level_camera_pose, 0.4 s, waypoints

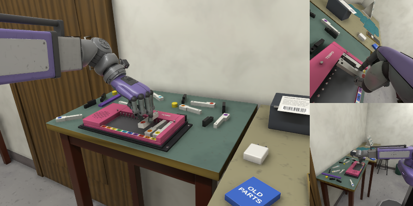R -49 295 626, 11 99 -7, 82 -13 -55, 0, tips 15 34 122, 16 65 122, 7 34 77, -8 30 70, -17 31 62. Base. Camera 1214, -3 37 93, 100 7 0
R488574407511599493582487445000t500500500i500500500m500500500r500500500l500500500 B500500500

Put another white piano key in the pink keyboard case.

R487576407506600492578491438000t500505499i500496500r500500499l501500501
